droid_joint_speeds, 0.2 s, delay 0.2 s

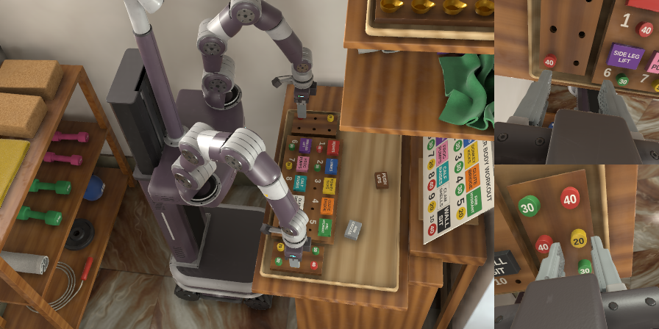R joints 24 20 32 105 0 23 -24, 368 -324 850, -1 1 -100, 0 -100 -1, 36. L joints 7 2 31 120 2 28 -8, 331 217 919, -1 -1 -100, 0 -100 1, 60. Torso joints 669. Base. Camera 514 -1093 2443, -18 56 -81, 98 17 -10

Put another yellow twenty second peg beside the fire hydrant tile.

[0.00, 0.00, 0.00, 0.00, 0.00, 0.00, -0.01, 0.62, 0.13, 0.04, -0.02, -0.06, 0.00, 0.04, -0.13, 0.36, 0.000, 0.000, 0.000, 0.00]
